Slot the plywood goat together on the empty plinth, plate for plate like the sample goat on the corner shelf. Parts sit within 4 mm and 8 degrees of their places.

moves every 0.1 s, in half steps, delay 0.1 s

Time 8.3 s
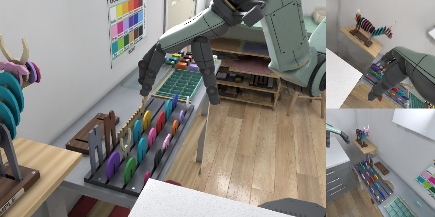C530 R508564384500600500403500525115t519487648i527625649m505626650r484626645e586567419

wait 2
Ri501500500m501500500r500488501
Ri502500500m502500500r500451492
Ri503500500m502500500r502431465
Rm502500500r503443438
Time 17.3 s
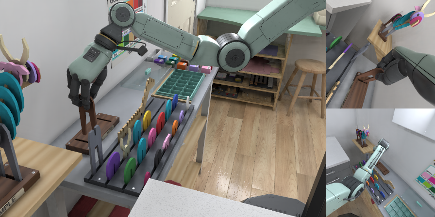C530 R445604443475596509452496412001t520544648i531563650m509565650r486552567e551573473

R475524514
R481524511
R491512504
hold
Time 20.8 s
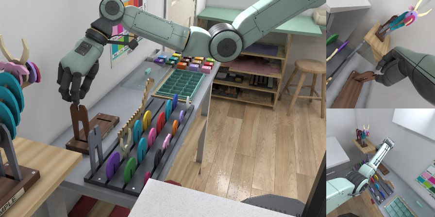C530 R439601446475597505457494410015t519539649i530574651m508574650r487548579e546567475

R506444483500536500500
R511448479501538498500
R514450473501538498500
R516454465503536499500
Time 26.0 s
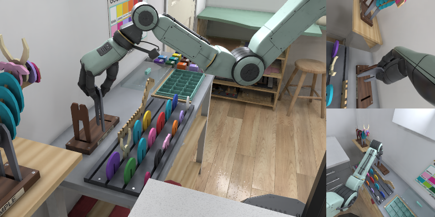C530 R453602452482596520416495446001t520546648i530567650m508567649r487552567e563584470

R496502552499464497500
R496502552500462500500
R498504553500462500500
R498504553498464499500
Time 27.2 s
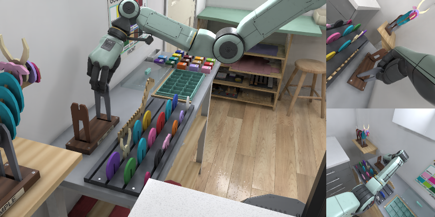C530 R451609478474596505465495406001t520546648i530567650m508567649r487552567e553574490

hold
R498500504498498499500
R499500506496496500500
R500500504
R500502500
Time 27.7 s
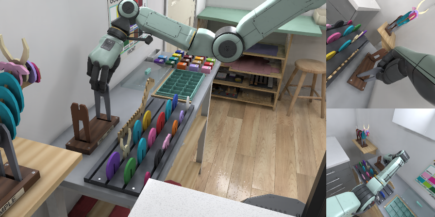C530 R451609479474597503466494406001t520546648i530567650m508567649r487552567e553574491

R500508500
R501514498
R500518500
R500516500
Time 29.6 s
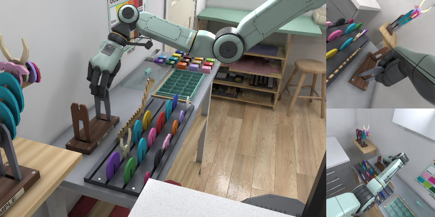C530 R451613479474597502467493406013t520540648i531572650m508573650r487551571e554575491

R502440501500502500500r500498505
R504420500498506499500r500498504
R513430502497516496500r500499502
R527462505497526496500
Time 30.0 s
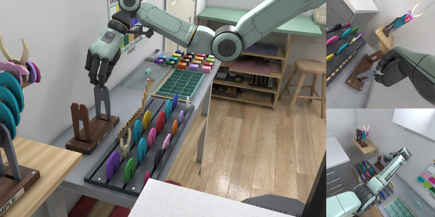C530 R451601479474596503464493407014t520539648i531573650m508573650r487548578e552573491

R536492505496534498500
R538508504496536498500
R538518506497536496500
R533522506497536496500
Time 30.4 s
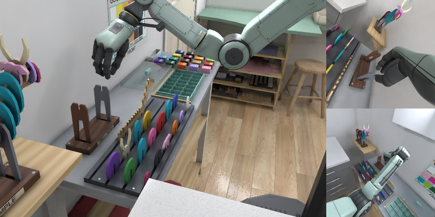C530 R458596480477597506443491418014t520539648i531573650m508573650r487548579e560581490

R531526505497536496500
R531528505496536498500
R529528504496534498500
R528530503496534498500
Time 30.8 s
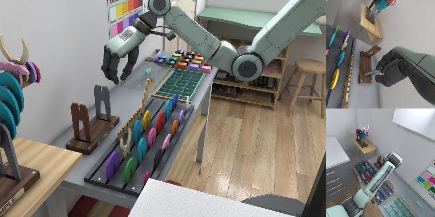C530 R466602482481598509422491438014t520539648i531573650m508573650r487548579e571589486

R525532504497536496500
R523534503497536496500
R521534504496536498500
R521536504496536498500
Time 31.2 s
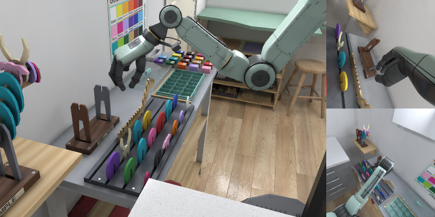C530 R472609483486598511408491462014t520539648i531573650m508573650r487548579e581595482

R519536503499534497500
R515538501499534497500
R513538502496536498500
R513540502496536498500
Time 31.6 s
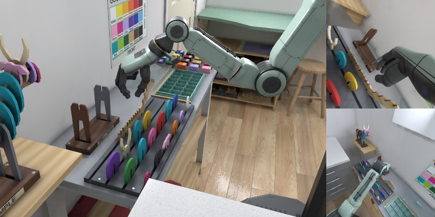C530 R476617483491599512401492489014t520539648i531573650m508573650r487548579e588598479

R510540503497536496500
R508540502496536498500
R506540501498534499500
R504540500499530497500
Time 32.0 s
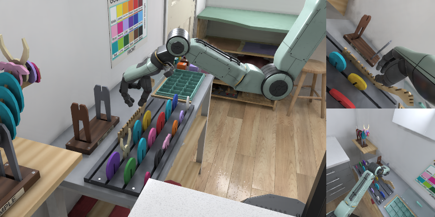C530 R478626484496599510402494518014t520539648i531573650m508573650r487548579e592600477

R502540501498524499500
R500540500
R500530500500502500500
hold
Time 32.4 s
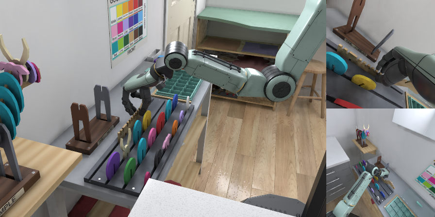C530 R479635484498600509406495534014t520539648i531573650m508573650r487548579e593600475

R502502501
hold
R500500500
R501500498t500503500i500497500m500497500
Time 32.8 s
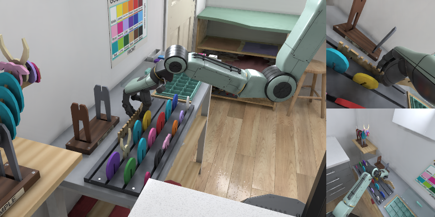C530 R479637484499600509406495534014t520539648i531573650m508573650r487548579e594600475

Rt500504500i500496500m500495500
R503500499t500504500i500496500
Rt500504500i500496500m500495500
Rt500504500i500496500m500495500
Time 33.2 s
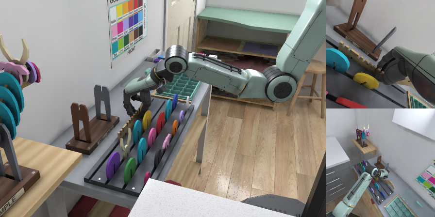C530 R479637484499600509406495534006t520543648i531569650m508568650r487548579e594600475

Rt500501500i500495500m500499500
Rt500499500i500495500m500501500
Rt500504499i500499500m499497499
R500490500t501510497i499498498m499495498r500500498
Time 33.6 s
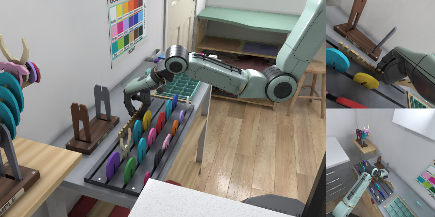C530 R479637484498600509406495534004t520543649i531565650m509567650r487548579e594600475

R500470500t501514495i498496497m499493497r500500496
R495442497t501514496i498495498
R488422496t501512496i499494498m500493497r500500496
R479410494r500500497
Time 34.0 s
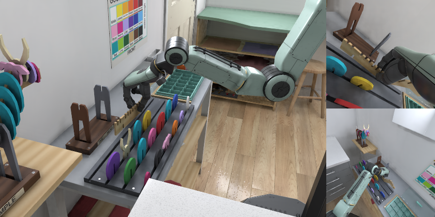C530 R479628483498600509406495534001t520546648i530567650m508566650r487548575e592600475

R468410488r500500497
R457412483r500501497
R449418481
R441426479r500501497
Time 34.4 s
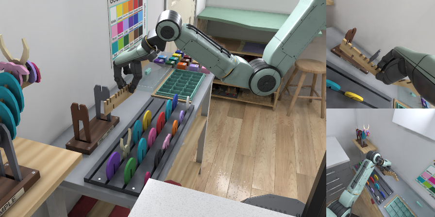C530 R471608481498600509406495534001t520546648i531566650m509566650r487549571e579594474

R431436476
R426450473
R422468471r500502498
R434492475500500500500
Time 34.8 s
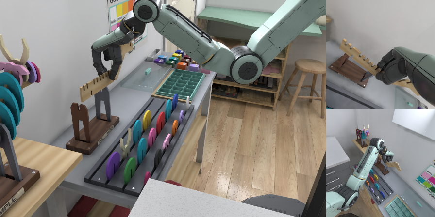C530 R455596475499600509406496534001t520546648i531566650m509566650r487550569e562583471

R461516484
R485524494
hold
R502504501
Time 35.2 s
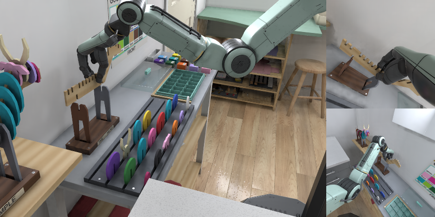C530 R448598472500600509406497534001t520546648i531566650m509566650r487552567e555577469

hold
hold
R498502499506494501500
R499506497510490503500
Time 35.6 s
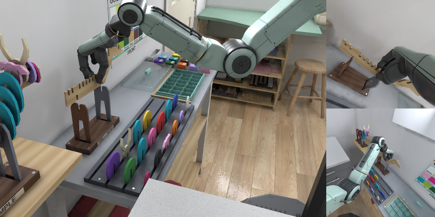C530 R447599472499599510406496534001t520546648i531566650m509566650r487552567e556578469

R501514498508494502500
R503520499
R500524500
R500526500
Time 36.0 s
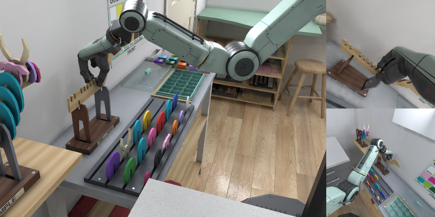C530 R448601472498599515405493530001t520546648i531566650m509566650r487552567e558580468

R500526500
R502526501
R500524500
R500522500
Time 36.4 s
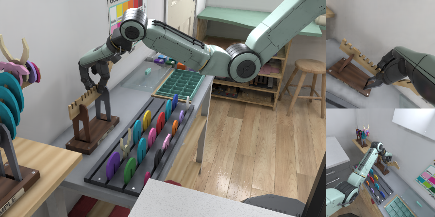C530 R448608472498599515405493530001t520546648i531566650m509566650r487552567e560581469

R500512500
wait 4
R500502500t500506498i499497499m499496498
Rt500499500i500499500m500499500
Ri500501500m500501500
hold
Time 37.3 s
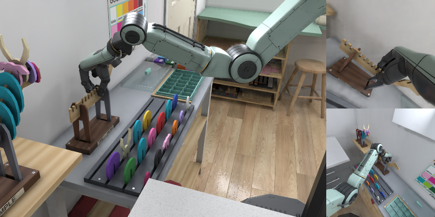C530 R447610472497599515405493530003t520544648i531566650m508566650r487552567e560582469

Rt500500499i500502500m500501500
Rt500499500m500502500
Rt500495500i500505500m500506500r500500501
Ri500505500m500506500r500498506
Rr500497508
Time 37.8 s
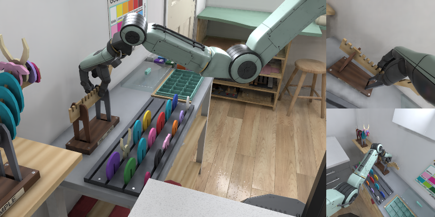C530 R447610472498599515405493530006t520543648i531568650m509568650r487552567e560582469

Rt500499500r500497508
R500488500r500499506
R500466500r500500504
R505442503
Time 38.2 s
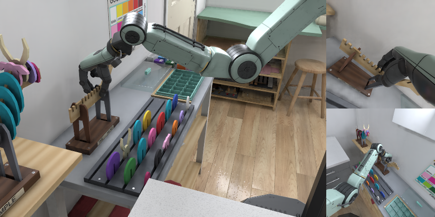C530 R447610472498599515405493530015t520539648i531573650m509573650r487548577e560582469

R512422506
R534428517501500498500
R562450532
R582474542502502496500
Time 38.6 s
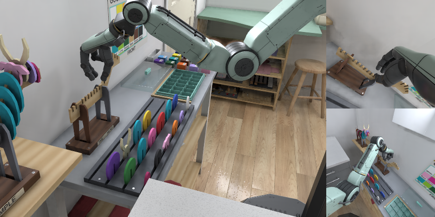C530 R451595474497599515405493530015t520539648i531573650m509574650r487548579e558580469

R588488547
R589500546502502496500
R589508546505504496500
R589514546
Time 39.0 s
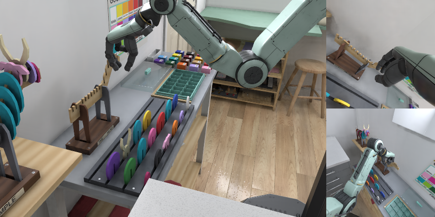C530 R470591483498599516405493531015t520539648i531573650m509574650r487548579e569589473

R589520546502502496500
R586530546503502495500
R583538545
R580546541502502496500
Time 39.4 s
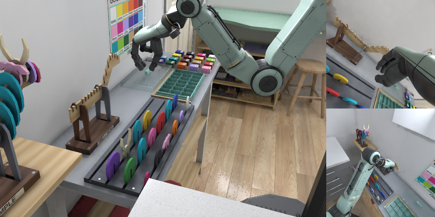C530 R490595493500598518405494532015t520539648i531573650m509574650r487548579e584597477

R577556539504504497500
R566566534504504497500
R555576528502502496500
R541582521502502496500
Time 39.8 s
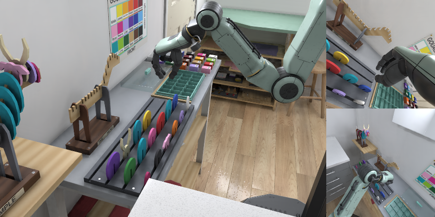C530 R506608502501598520406494534015t520539648i531573650m509574650r487548579e604603478

R526584511
R512570506503502499500
R505552503
R500530500
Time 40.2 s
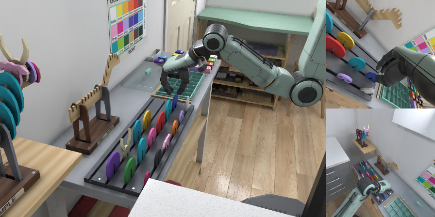C530 R513623505503598520406496535015t520539648i531573650m509574650r487548579e618605477

R501512498
hold
R500500500
hold
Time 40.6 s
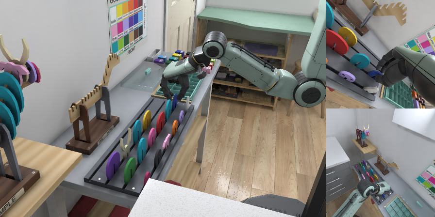C530 R513629505503598521406496535015t520539648i531573650m509574650r487548579e620605477

Rt500502500i500496500m500495499
R500498500t500504500i500495500m500494499
R500496500i500494500m500494500
Rt500503500i500494500m500495500
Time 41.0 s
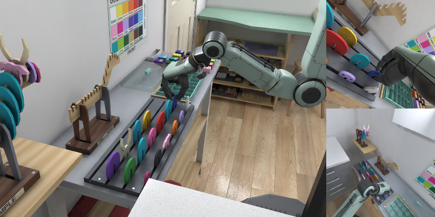C530 R513629505503598521406496535008t520541648i531569650m509569650r487548579e620605477

Rt500503500i500494500m500495500
Rt500501501i499495500m500495500
Rt500503499i499499499m499499499
Rt501508497i499498498m499498498r500500497
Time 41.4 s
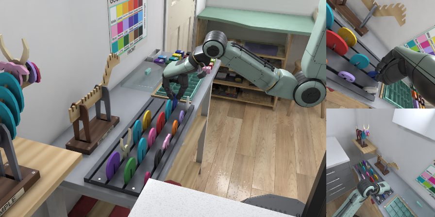C530 R513629505503598521406495535003t520541649i531564651m509564651r487548579e620605477

R500488500500498500500t501511496i499497498m499497498r500500496
R498464499m500496498
R488444492500488500500i499495499m500495498r500500497
R476434481500474500500r500500497
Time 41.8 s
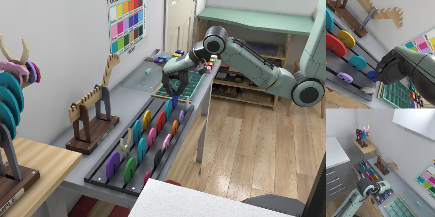C530 R513625505503598521406495534002t520544648i531565650m508565650r487548576e619605477

R464436473500466500500r500500497
R457446465498464499500i499495498r500501497
R452452462498464499500r500501497
R449456460500462500500
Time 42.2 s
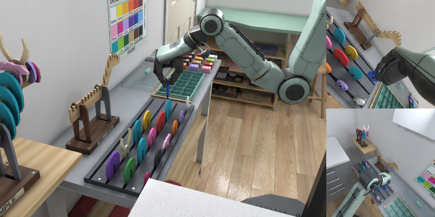C530 R504610498497598521400495508001t520544648i531564650m508565650r487549571e608604479

R448462457500462500500r500501497
R446464457498462499500
R446466457498462499500
R445468458499464502500r500502499
